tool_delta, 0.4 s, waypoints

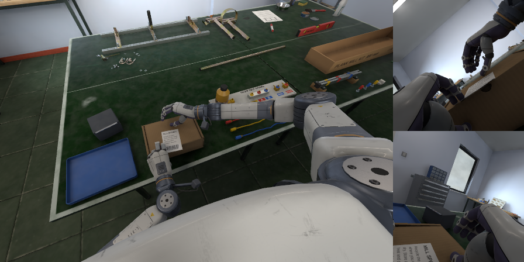R -128 553 438, -69 72 -10, -70 -62 35, 30, tips 8 26 123, 21 71 125, 4 72 125, -12 72 121, -27 74 110. L -142 593 305, -24 67 71, 22 75 -63, 38, tips 15 -21 124, 24 -74 125, 6 -75 125, -10 -40 66, -21 -39 59. Base. Camera 1425, 0 82 57, 100 0 0

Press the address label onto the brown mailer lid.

R547465500501500500519t504481502i500500500m500500500r500500500l500500500 L501503503499500500497t500500500i500501500m500504500r500500500l500500499 B500500500
